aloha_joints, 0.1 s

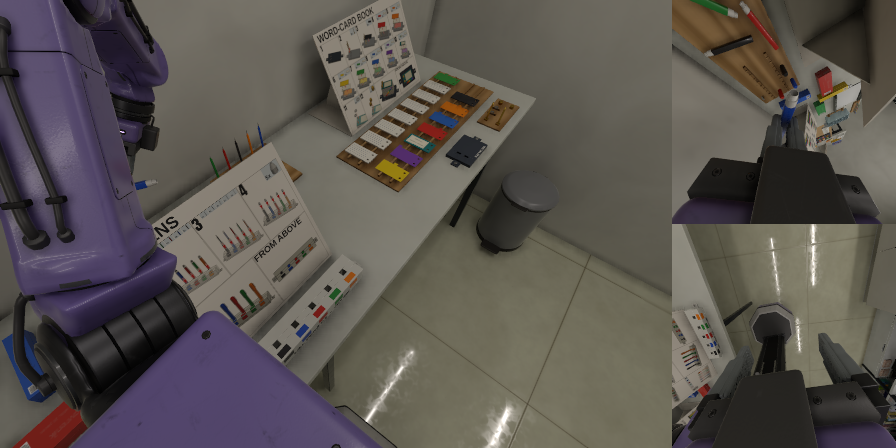R joints 170 40 42 113 -2 -107 80, 380 -188 416, 0 0 -100, 0 -100 0, 94. L joints 156 18 -52 105 2 -84 -62, 203 588 251, -60 0 -80, -54 -74 41, 11. Torso joints 767. Base. Head 36 54. Camera 109 43 674, 47 35 -81, 59 -81 0
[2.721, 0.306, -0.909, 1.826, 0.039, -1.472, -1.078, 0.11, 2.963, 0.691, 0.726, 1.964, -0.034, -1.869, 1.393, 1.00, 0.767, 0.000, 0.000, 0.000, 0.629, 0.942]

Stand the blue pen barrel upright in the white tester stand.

[2.741, 0.154, -0.842, 1.818, 0.201, -1.722, -1.298, 0.00, 2.963, 0.692, 0.726, 1.963, -0.032, -1.870, 1.393, 1.00, 0.767, 0.000, 0.000, 0.000, 0.626, 0.941]
